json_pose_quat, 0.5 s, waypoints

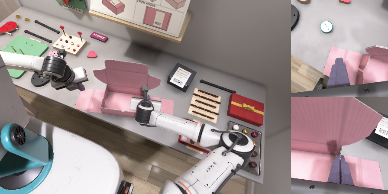R 510 -101 844, 67 14 -73, 21 -98 0, 2. L 415 197 900, 30 6 -95, 61 -78 14, 0. Base. Camera 90 -191 1601, 48 11 -87, 34 -94 7
{"right": {"position": [0.510, -0.101, 0.844], "rotation": [0.038, -0.925, -0.100, -0.365], "gripper": 0.002}, "left": {"position": [0.415, 0.197, 0.900], "rotation": [0.020, 0.932, 0.329, 0.153], "gripper": 0.000}, "base": [0.000, 0.000, 0.000]}

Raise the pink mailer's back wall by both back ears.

{"right": {"position": [0.511, -0.102, 0.838], "rotation": [0.036, -0.927, -0.101, -0.361], "gripper": 0.000}, "left": {"position": [0.399, 0.252, 0.872], "rotation": [0.005, 0.889, 0.456, 0.026]}}
